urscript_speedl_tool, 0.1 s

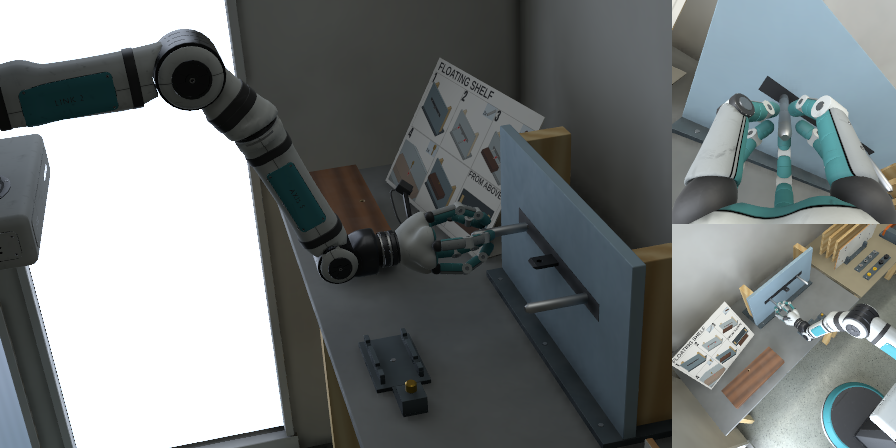R 174 831 1515, 98 1 18, 17 30 -94, 30, tips 0 -22 146, 21 -7 146, 14 19 146, -13 19 146, -20 -6 145. Base. Camera 1002, -4 46 89, 100 9 0

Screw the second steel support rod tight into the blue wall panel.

speedl(in_tool([-0.005, 0.006, 0.006, 0.02, 0.01, -1.97]), a=5)
rq_move(207)
set_thumb([0.000, 0.000, 0.000])
set_index([0.000, 0.000, 0.000])
set_middle([0.000, 0.000, 0.000])
set_ring([0.000, 0.000, 0.000])
set_little([0.000, 0.000, 0.000])
set_base([0.000, 0.000, 0.00])
